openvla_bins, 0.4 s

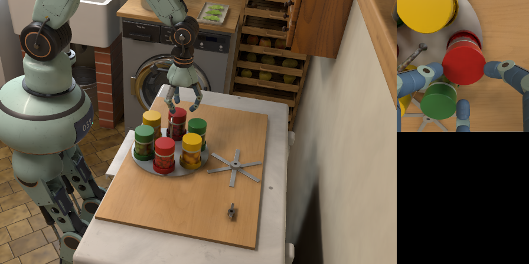R -56 -85 1379, -7 81 59, 66 -40 64, 55, tips 0 -34 146, 31 18 147, -31 18 147. Base. Camera 885, 8 -81 -59

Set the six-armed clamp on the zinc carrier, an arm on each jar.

185 143 103 128 128 128 34 128 134 126 121 124 125 135 123 126 128 128 128
